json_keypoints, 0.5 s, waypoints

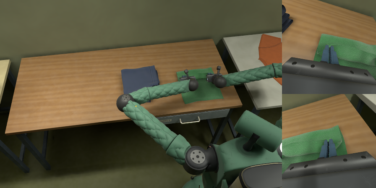R 809 -90 177, 84 0 -55, 0 -100 0, 4. L 811 112 177, 84 1 -55, 1 -100 0, 4. Base. Camera -417 586 1656, 60 -6 -80, -13 -99 -2
{"right": {"points": [708.4, -90.5, 243.3, 808.7, -78.4, 177.4, 808.7, -102.3, 177.4]}, "left": {"points": [710.4, 111.5, 243.4, 810.7, 100.3, 177.5, 810.5, 124.4, 177.5]}, "base": [0.0, 0.0, 0.000]}

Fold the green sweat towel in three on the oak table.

{"right": {"points": [704.9, -90.6, 237.8, 805.6, -79.6, 172.6, 805.7, -101.3, 172.7]}, "left": {"points": [707.7, 111.2, 237.9, 808.5, 101.4, 172.7, 808.3, 122.7, 172.7]}, "base": [-0.1, -0.2, 0.000]}
